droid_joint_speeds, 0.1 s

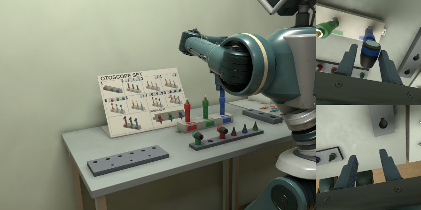R joints 83 63 -78 131 -89 97 -112, 338 -227 954, 0 -1 -100, 1 -100 1, 40. L joints 102 -4 -101 63 -74 85 -115, 498 -73 977, 0 -1 -100, 2 -100 1, 39. Torso joints 369. Base. Camera -587 796 1248, 87 -42 -24, -44 -89 -5

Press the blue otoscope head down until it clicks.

[0.00, 0.00, 0.00, 0.00, 0.00, 0.00, 0.00, 0.64, 0.10, -0.02, 0.08, -0.10, 0.07, 0.13, -0.06, 0.64, 0.000, 0.000, 0.000, 0.00]
